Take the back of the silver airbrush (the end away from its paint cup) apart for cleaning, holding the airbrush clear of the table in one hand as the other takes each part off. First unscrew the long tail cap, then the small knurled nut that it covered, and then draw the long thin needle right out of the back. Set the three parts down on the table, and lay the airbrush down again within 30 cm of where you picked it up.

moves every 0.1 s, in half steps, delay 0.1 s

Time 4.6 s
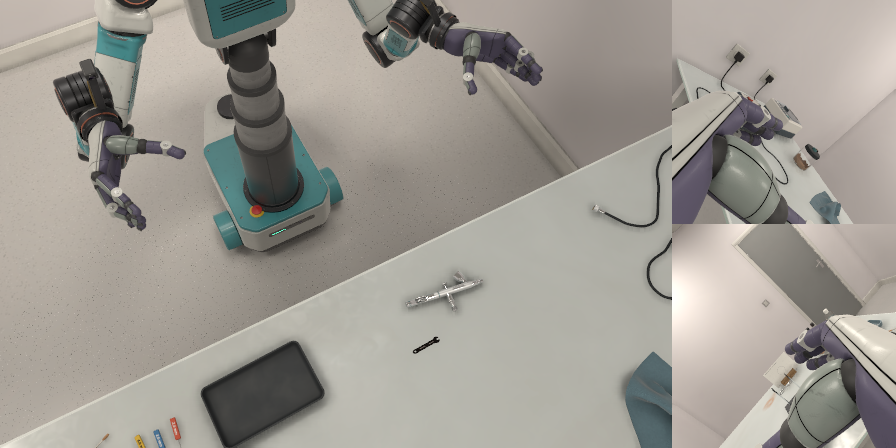C563 R432688362592505462462496408093t515490622i521603619m504605623r487605619l472601598e377762433 L568703421523508403403508478093t515510622i521397619m504395623r487394619l472399598e527769508

hold
Rm500499500
Ri498500500m500485501r500493502l500498501
Ri496500500m500461494r500464501l501481507
Ri495500500m501443477r501442485l504457503
Rm502450466r503440464l509440482
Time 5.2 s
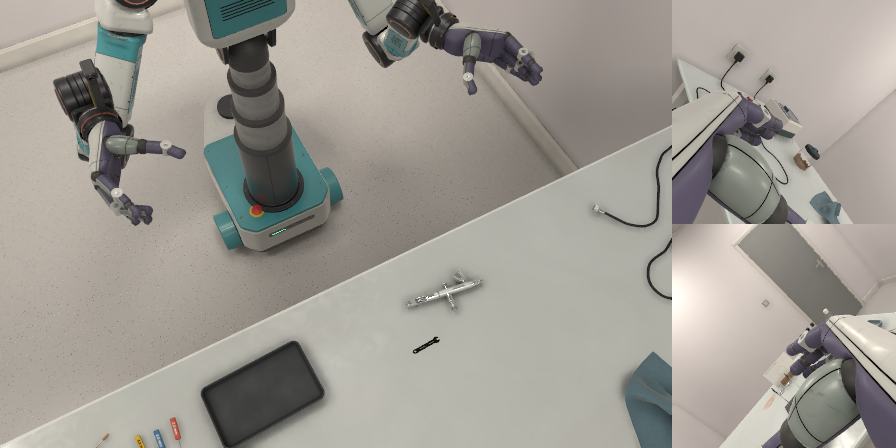C563 R432688362592505462462496408085t515490622i518603619m504577621r487582623l472590604e377762433 L568703421523508403403508478093t515510622i521397619m504395623r487394619l472399598e527769508

Rm502471471r504463462l509453467
Rm501490484r503485473l507476471
Rm501497494r501496488l502495487
Rr500499495l501499498
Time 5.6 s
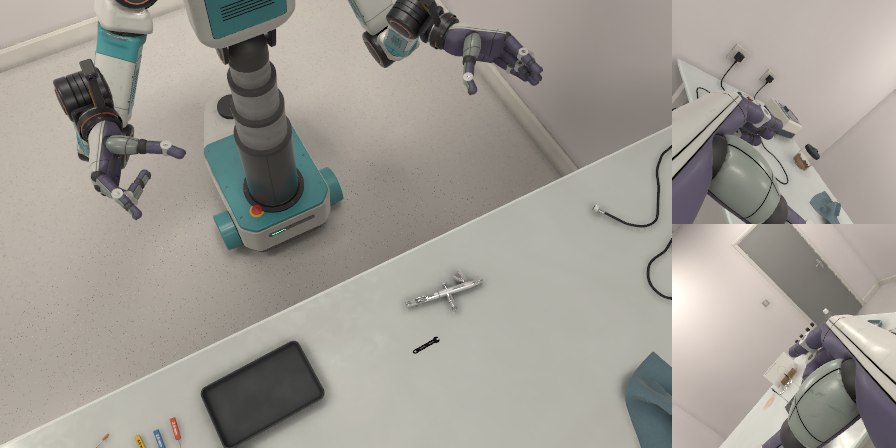C563 R432688362592505462462496408065t515490622i516603619m506537588r491532582l481534575e377762433 L568703421523508403403508478093t515510622i521397619m504395623r487394619l472399598e527769508

Rl501499498
Rr500499498 Li501500500r500508502l500502501
Rl501499498 Li502500500m501500500r500536501l501519507
Rr500500499l501500498 Li502500500m502500500r501558485l504543503
Rr500500499 Lr503560464l509560482
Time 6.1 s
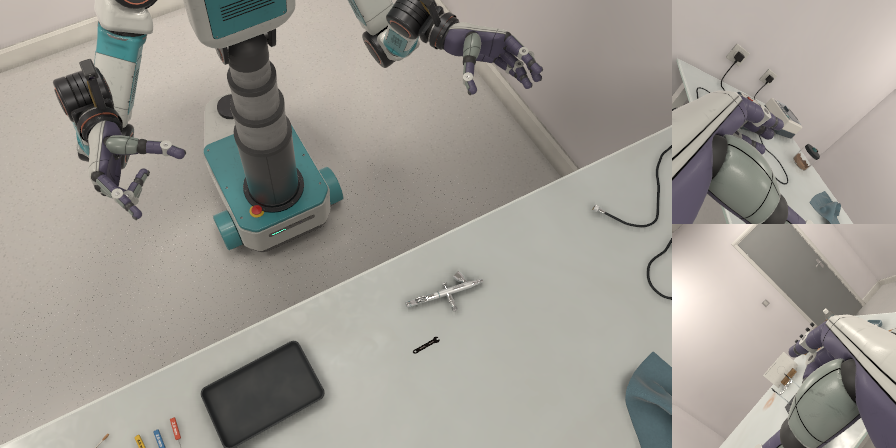C563 R432688362592505462462496408065t515490622i516603619m507536587r491531579l481532572e377762433 L568703421523508403403508478093t515510622i523397619m505395623r487418622l472410604e527769508

Lr504537462l509547467
Lr503515473l507524471
Ll502505487
Lr500501495l502502494
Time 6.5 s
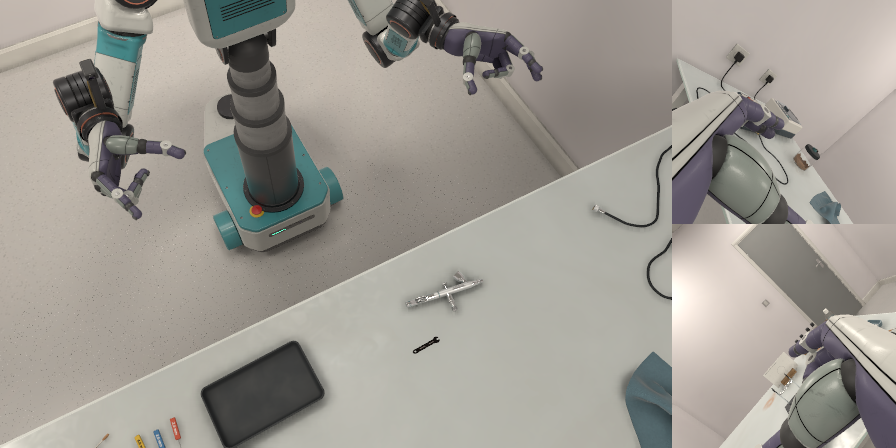C563 R432688362592505462462496408065t515490622i516603619m507536587r491531578l481532570e377762433 L568703421523508403403508478093t515510622i523397619m506395623r491468582l481466575e527769508

L497500496504502497500t500496500i500503501m500504500r500501497
L490502485509506493500t500493500i500506502m500507500
L485504476513510490500t500490500i500509503m500510500r500500499
L482504469516512486500t500489500i500508502m500511500
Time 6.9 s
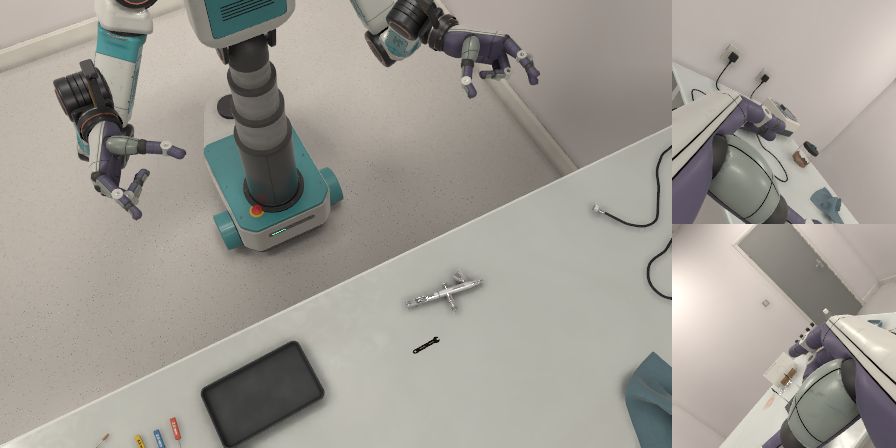C563 R432688362592505462462496408065t515490622i516603619m507536587r491531578l481532570e377762433 L566703418520512403403512481089t515505622i523401621m506400623r491469578l482468571e529769508

R500498502 L480506465520514484500t500489500i500509502m500511500
L479506461522516483500t500490500i500509501m500505500
L477506459525518481500t500497500i500507501m500505500e547472498
L474508454525520479500m500504500e549468494
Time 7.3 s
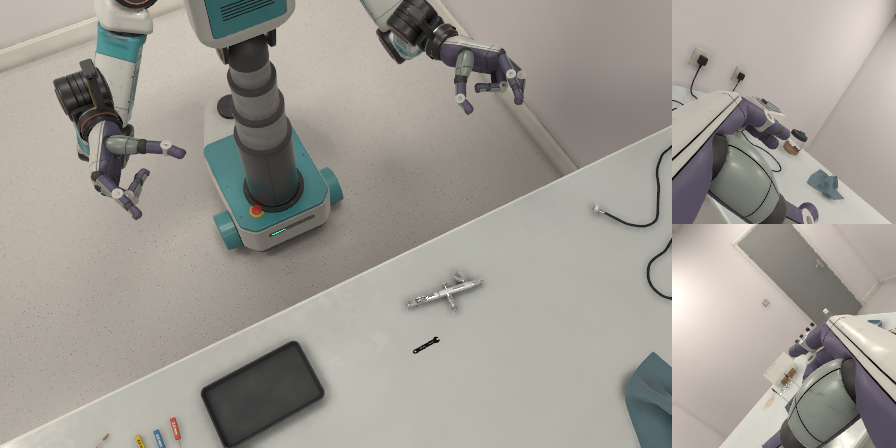C563 R432688362592505462462496408065t515490622i516603619m507536587r491531578l481532570e377762433 L562705410512525404404526495065t515492622i523413623m506411623r491469579l482468571e535765507

L472510452527520477500t499500500
L470510448529522477500t500498500
L471510446531522476500i500501500m500502500r500500499
L471514444531522476500t501490499i500505500m500506499r500501496l501500497
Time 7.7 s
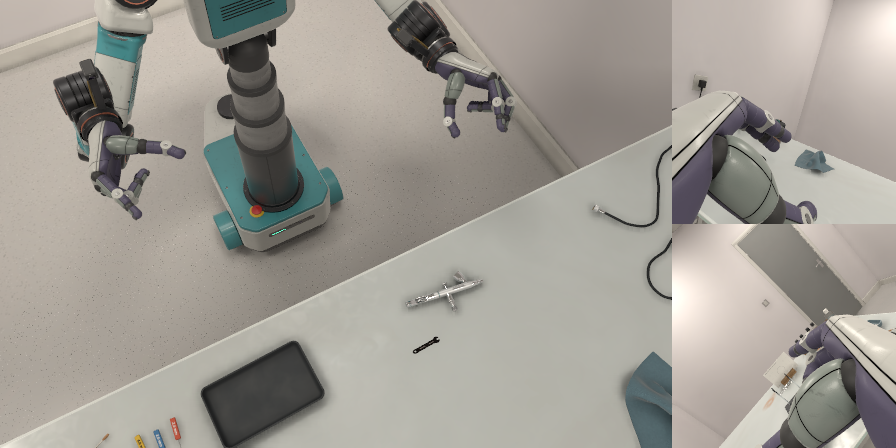C563 R432688362592505462462496408065t515490622i516603619m507536587r491531578l481532570e377762433 L555708399503544410411542517061t515491622i523415623m506415623r491469578l482468571e545758503

L471514442531524476500t500499500i500499500m501500500r500500499l501500500
L471514442532524474500i500499500l500500501
L473516442532524474500r500500501e530452457
L473518442531524476500t500502500e522452452
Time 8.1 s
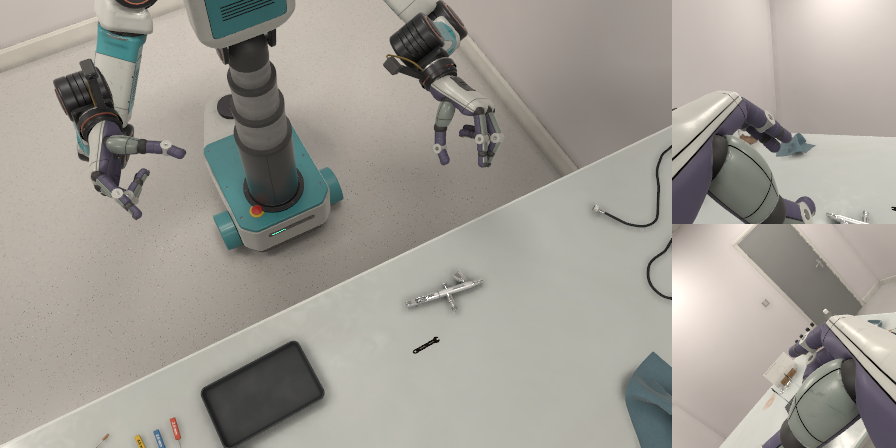C563 R432688362592505462462496408065t515490622i516603619m507536587r491531578l481532570e377762433 L549713386500565424425551543058t515489622i523415623m507416623r491469578l482468570e552749495

L473518442529522475500e514456449
L473518442529522475500
L477520445529522477500
L482522447527520479500
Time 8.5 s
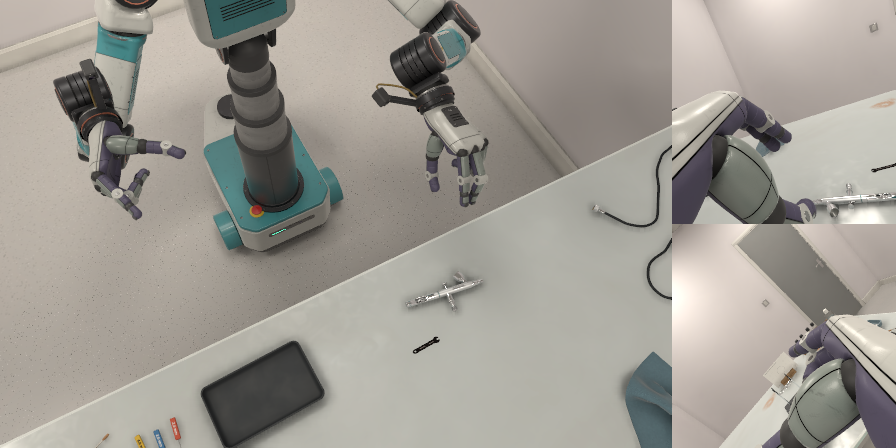C563 R432688362592505462462496408065t515490622i516603619m507536587r491531578l481532570e377762432 L543719372502582443447549569059t515490622i523415623m507415623r491469578l481468570e556737481

L486522450525518479500
L486522454525518481500
L489522460522516483500
L494522465518514484500
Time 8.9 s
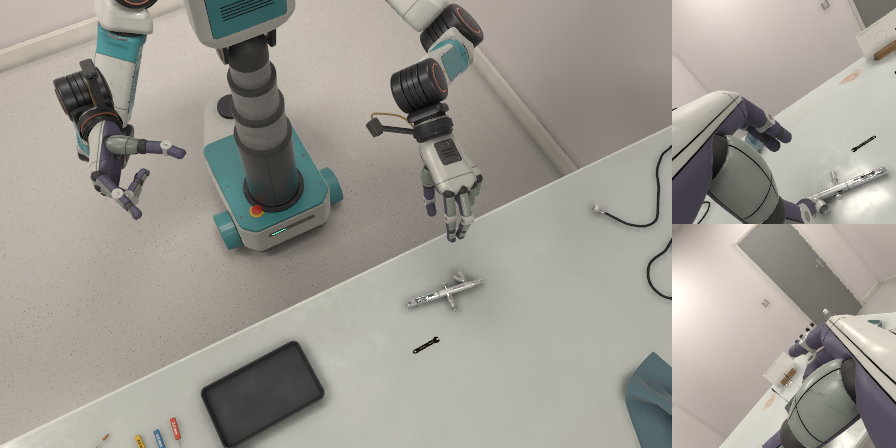C563 R432688362592505462462496408065t515490622i516603619m507536587r491531578l481532570e377762432 L540724363508590458462542583059t515490622i523415623m507415623r491469578l481468570e555731473

L498520469516512486500
L499518476514510488500
L498510484509508493500
hold
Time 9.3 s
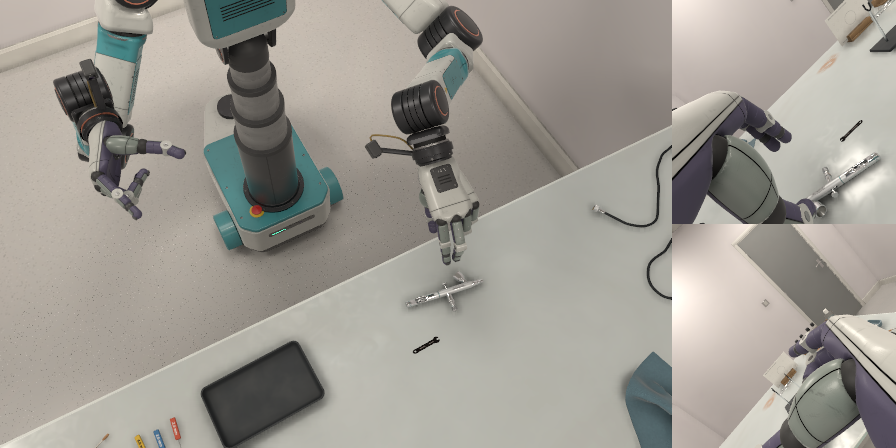C563 R432688362592505462462496408065t515490622i516603619m507536587r491531578l481532570e377762432 L540729357514594468474535590059t515490622i523415623m507415623r491469578l481468570e553727466

L500500500
L500500502500500500500
hold
L506506497504500501500
